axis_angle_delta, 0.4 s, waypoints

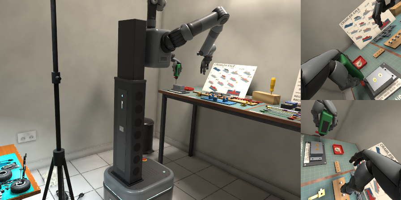R 581 -77 994, 0 0 -100, 72 69 0, 75, tips 17 1 124, 28 92 124, 6 92 125, -13 40 66. L 535 175 975, 6 -3 -100, -99 13 -6, 35, tips 22 -17 123, 26 -70 124, 6 -68 124, -16 -87 121. Base. Camera -981 -1181 1135, 65 73 -21, 75 -66 5

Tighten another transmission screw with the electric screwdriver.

right position: 0.2 0.0 -0.1; rotation: 0.31 0.95 -0.08 0.1; gripper: 7.5; thumb: 0.0 0.0 0.0; index: 0.0 0.0 0.0; middle: 0.0 0.1 0.0; ring: 0.0 0.0 0.0
left position: -0.1 0.0 0.5; rotation: -0.05 0.01 1.00 10.2; gripper: 2.1; thumb: 0.0 -3.8 -1.2; index: -0.2 2.4 -0.8; middle: 0.0 1.3 -0.5; ring: 0.0 0.0 0.0
base: 0.0 0.0 -0.1
